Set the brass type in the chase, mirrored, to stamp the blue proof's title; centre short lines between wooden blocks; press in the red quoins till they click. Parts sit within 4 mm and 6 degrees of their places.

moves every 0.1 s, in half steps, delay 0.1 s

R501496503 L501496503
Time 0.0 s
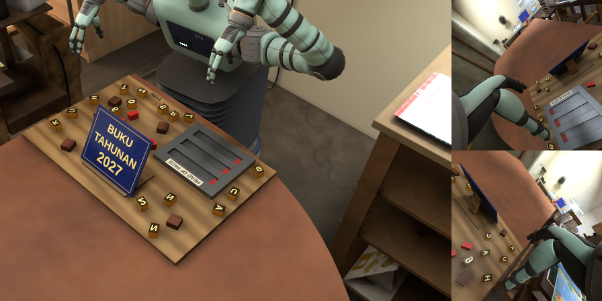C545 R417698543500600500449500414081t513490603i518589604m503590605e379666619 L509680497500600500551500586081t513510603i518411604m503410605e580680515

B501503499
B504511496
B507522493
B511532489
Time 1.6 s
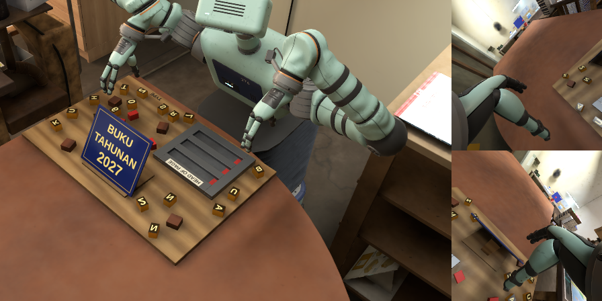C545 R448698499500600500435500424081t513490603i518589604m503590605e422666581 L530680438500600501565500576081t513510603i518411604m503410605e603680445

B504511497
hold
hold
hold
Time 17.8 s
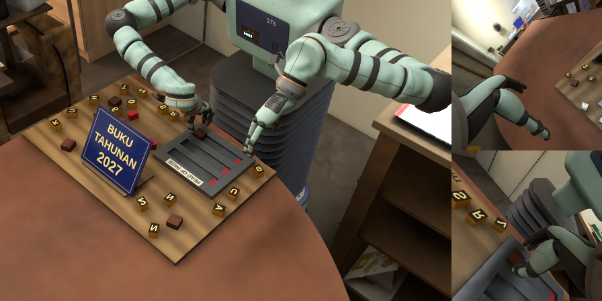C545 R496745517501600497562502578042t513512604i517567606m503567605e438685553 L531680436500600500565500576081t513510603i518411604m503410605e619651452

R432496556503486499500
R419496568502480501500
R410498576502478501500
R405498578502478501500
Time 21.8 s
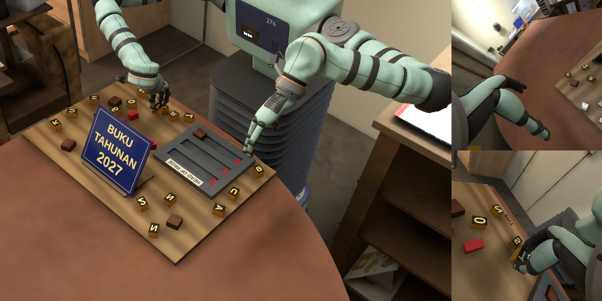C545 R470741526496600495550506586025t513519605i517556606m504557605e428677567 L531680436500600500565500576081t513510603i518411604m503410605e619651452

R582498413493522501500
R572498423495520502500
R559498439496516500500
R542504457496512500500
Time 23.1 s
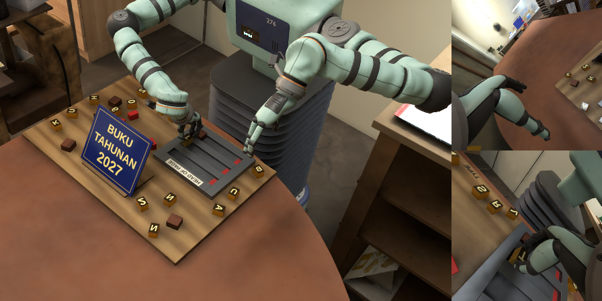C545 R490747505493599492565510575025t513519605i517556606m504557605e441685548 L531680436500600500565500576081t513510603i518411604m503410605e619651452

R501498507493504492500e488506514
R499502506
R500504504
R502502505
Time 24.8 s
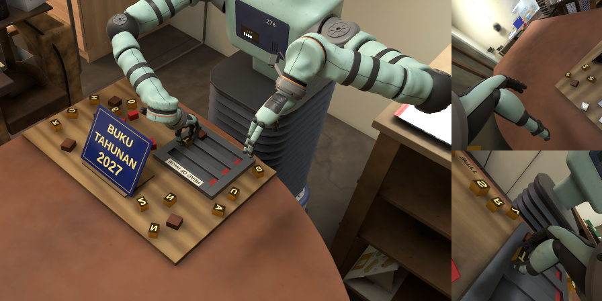C545 R489750506504600497567500574028t513517605i517557606m504558605e441688550 L531680436500600500565500576081t513510603i518411604m503410605e619651452

R499496502t500499500i500502500m500503500
R499494502t500498500i500503500m500503500
R501490503t500494499i500509499m500507500
R501484503i500509499m500507500
R501476503t500497500
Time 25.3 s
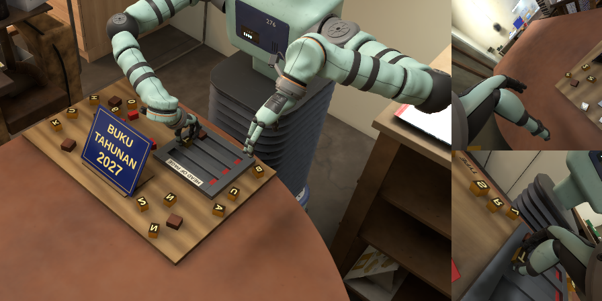C545 R489749506504600497567500574036t512513604i517562606m503563605e440687550 L531680436500600500565500576081t513510603i518411604m503410605e619651452

R500470504500502500500
R491476516500510500500
R480484532500520500500
R463492555502538501500
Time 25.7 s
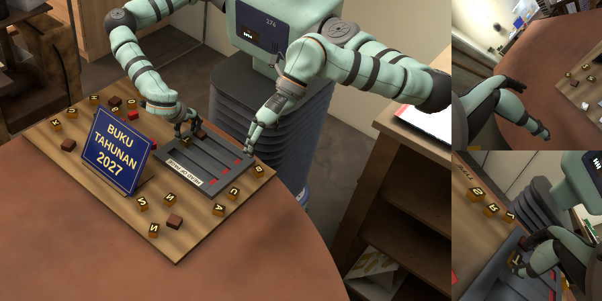C545 R488744508504600496571500570043t512511605i517567605m503567605e436684554 L531680436500600500565500576081t513510603i518411604m503410605e619651452

R450496575503552499500
R439498590503564499500
R433498600502572501500i500499500
R431498604504572502500e474464664
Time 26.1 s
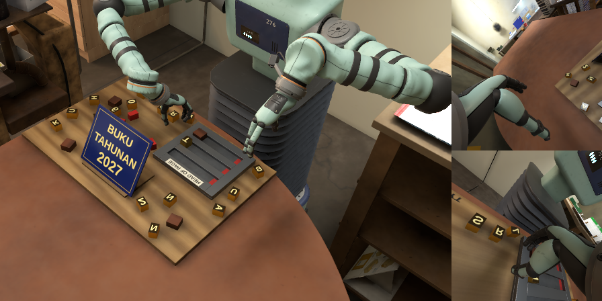C545 R476744525501600496594500534043t512512605i517567605m503567605e424682585 L531680436500600500565500576081t513510603i518411604m503410605e619651452

R431498604504572500500e494450661
R431498604504574497500
R432500599503572499500
R440502588504564500500
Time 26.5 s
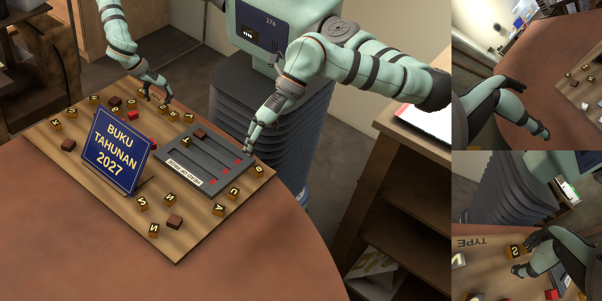C545 R460744548500600498597499478043t512512605i517567605m503567605e426669620 L531680436500600500565500576081t513510603i518411604m503410605e619651452

R452506571504552500500
R465516551503536499500
R478524531500522500500
R490516515500510500500
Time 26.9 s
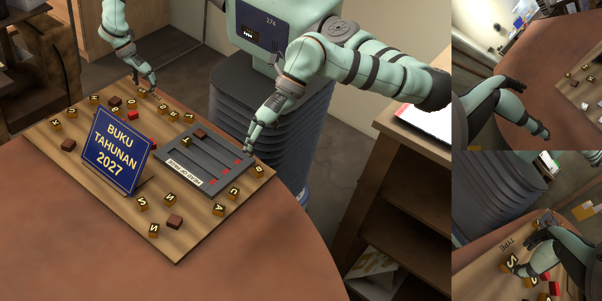C545 R451747562500600500584500445043t512512605i517567605m503567605e432661632 L531680436500600500565500576081t513510603i518411604m503410605e619651452

R499504506
hold
hold
hold
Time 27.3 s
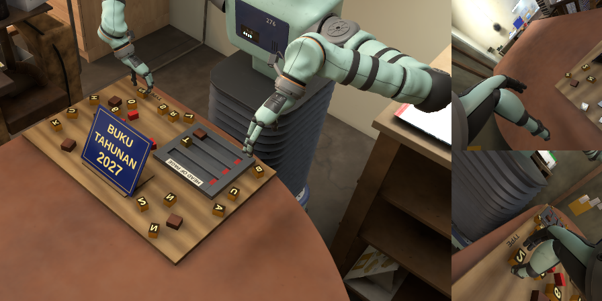C545 R450749563500600500582500443043t512512605i517567605m503567605e432661632 L531680436500600500565500576081t513510603i518411604m503410605e619651452

hold
R501498498
hold
R503496499
hold
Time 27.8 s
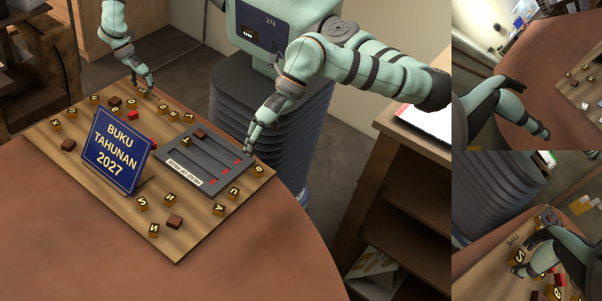C545 R450749563500600500582500443043t512512605i517567605m503567605e432662632 L531680436500600500565500576081t513510603i518411604m503410605e619651452

hold
hold
R503512499t500505500i500495500m500495500
R504522497502500501500
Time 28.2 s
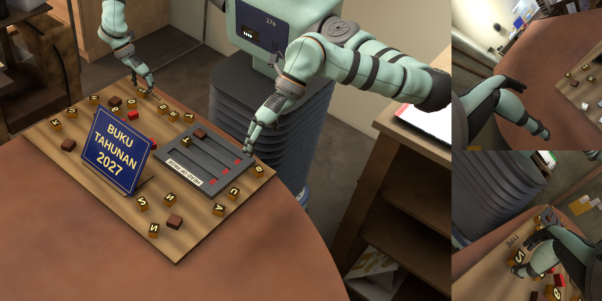C545 R450750562500600500582500443041t512512605i517566605m503566605e432663631 L531680436500600500565500576081t513510603i518411604m503410605e619651452

R503514499t500505500m500495500
R502504501t500505500i500495500m500495500
Rt500505500i500495500m500495500
Rm500495500
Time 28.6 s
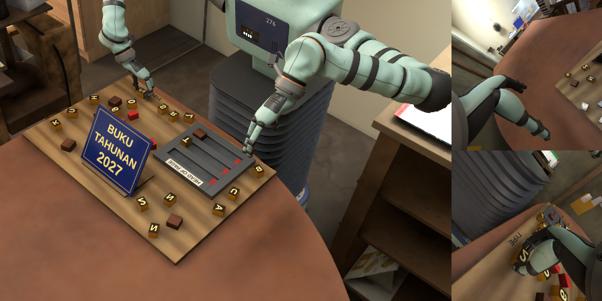C545 R450753562500600501582500443029t512518605i517560605m504559605e431665631 L531680436500600500565500576081t513510603i518411604m503410605e619651452

Rt500500499i500495500m500495500
Rt500504499i500498500m500499500
R500496500t501510498i500496499m500499499
R500490500t501516497i500494498m500498499
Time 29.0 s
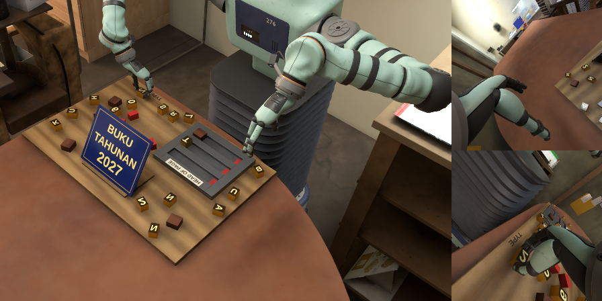C545 R450752562500600501582500443027t513518604i517558605m503558605e431665631 L531680436500600500565500576081t513510603i518411604m503410605e619651452

R502470501i500493498
R504450500t501514497i500491498m500494498
R514446492499492502500
R526454478499482502500
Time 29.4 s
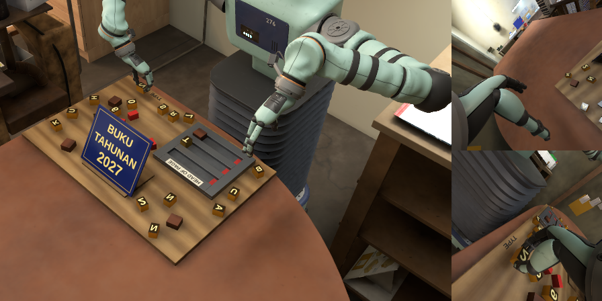C545 R451744561499600500584501445025t513520604i518558605m503558605e432660632 L531679436500600500565500576081t513510603i518411604m503410605e619651452

R542472461502468501500
R559490446502456501500e463548430
R571496434501446503500
R579496427500440504500
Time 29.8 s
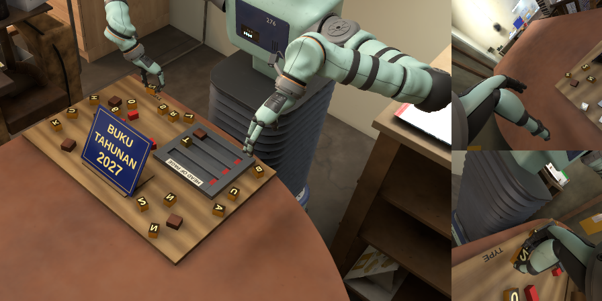C545 R463741550498600501597503474025t513520605i518558605m503558605e426669618 L531680436500600500565500576081t513510603i518411604m503410605e619651452

R584498423500438504500
R585496424500436504500
R585496424498436504500
R585496424498438504500
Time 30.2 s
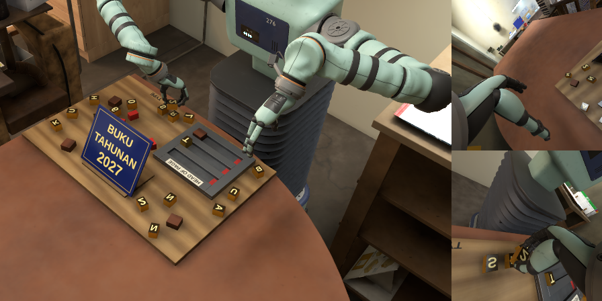C545 R481741532494600499597506523025t513520605i518558605m503558605e424681584 L531680436500600500565500576081t513510603i518411604m503410605e619651452

R585496424498438504500
R582496426496440503500
R571496437496446503500
R560496449496456503500
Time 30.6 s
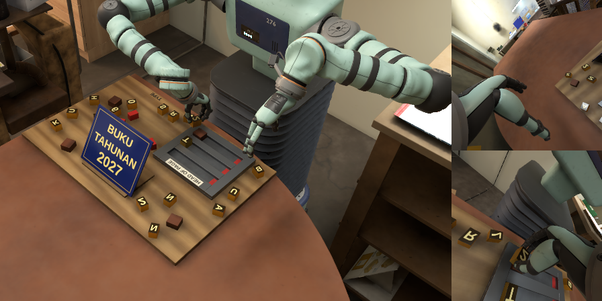C545 R500741514492600495574509567025t513520605i518558605m503558605e437683553 L531680436500600500565500576081t513510603i518411604m503410605e619651452

R542504466496470500500
R525512480496482500500
R511520492498492499500
R502524501
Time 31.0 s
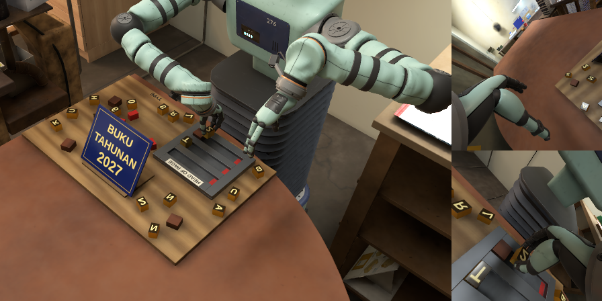C545 R505744510493599493565510575025t513520605i518558605m503558605e445686544 L531680436500600500565500576081t513510603i518411604m503410605e619651452

R501516503
hold
R498496504499500502500
R498496504
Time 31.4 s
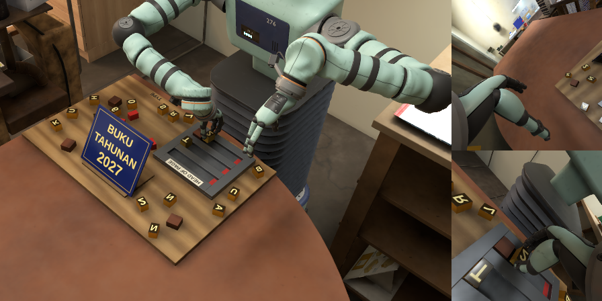C545 R505747510493599492565510575025t513520605i518558605m503558605e445687544 L531680436500600500565500576081t513510603i518411604m503410605e619651452

hold
R497500505500498500500
R494504506499496502500
R494504506
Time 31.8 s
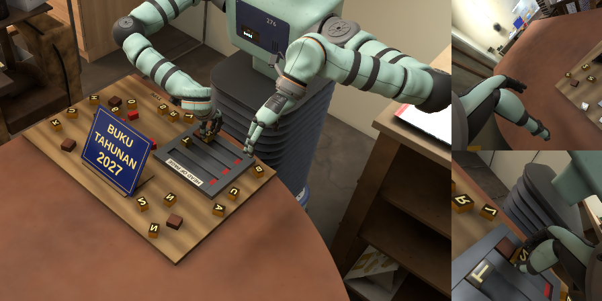C545 R504747510492599492564511576025t513520605i518558605m503558605e445687544 L531680436500600500565500576081t513510603i518411604m503410605e619651452

R499500506
R502500505504500497500
R498504504508500493500
R496506500509500491500
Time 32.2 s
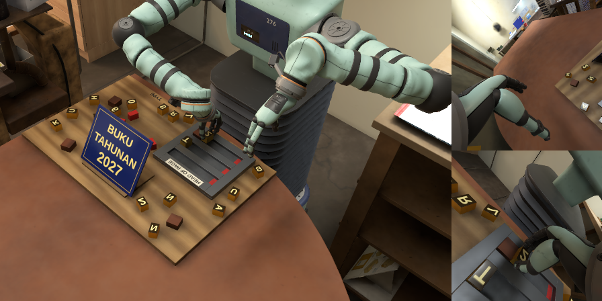C545 R504749511495600495564507577025t513520605i518558605m503558605e445689545 L531680436500600500565500576081t513510603i518411604m503410605e619651452

R494504499508500493500
R495502502506500494500
hold
hold
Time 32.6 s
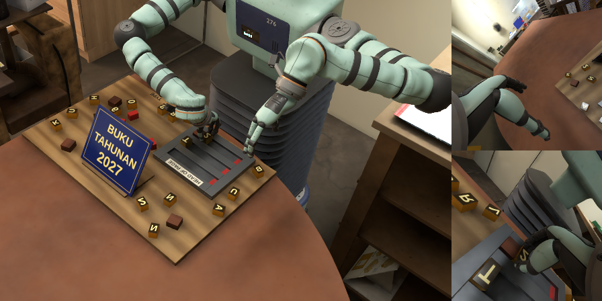C545 R503750510499600500564501577025t512520605i518558605m503558605e446690545 L531680436500600500565500576081t513510603i518411604m503410605e619651452

Rt501513497
R498500504t501506499i500496499m500497499
Rt500499500i500501500m500501500
hold
Rt500498500i500502500m500502500
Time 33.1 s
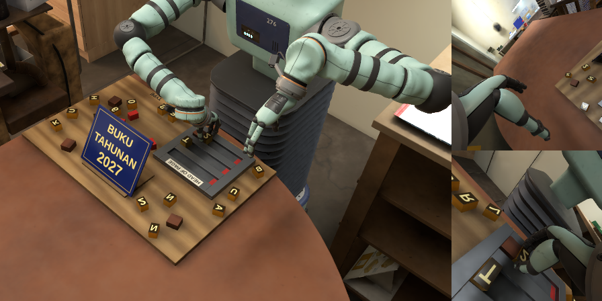C545 R503750511499600500564501577028t512519605i518559606m503559605e446690545 L531680436500600500565500576081t513510603i518411604m503410605e619651452

Rt500498500i500502500m500502500
R501494503t500497500i500503500m500503500
R501490503t500493500i500507500m500507500
R501484503t500494500i500506500
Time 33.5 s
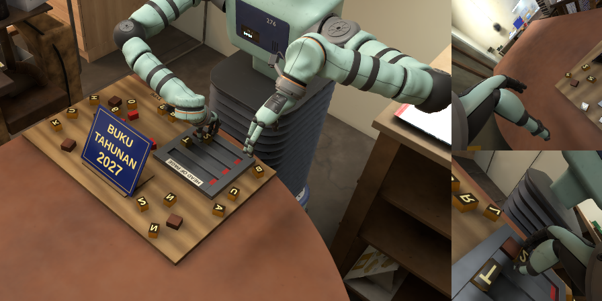C545 R503749511499600500564501577035t512516605i518563606m503563605e446690545 L531680436500600500565500576081t513510603i518411604m503410605e619651452

R499476502
R496470503t501499500
R488476509502502501500
R476486519500506500500
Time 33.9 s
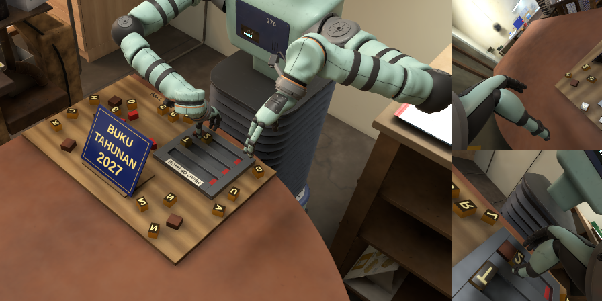C545 R502745511498600500565501576043t513512605i518567606m503567605e444686545 L531680436500600500565500576081t513510603i518411604m503410605e619651452

R455494532501512498500
R436496542501516498500
R423496549500520500500e446486578
R416498554500522500500e447482587
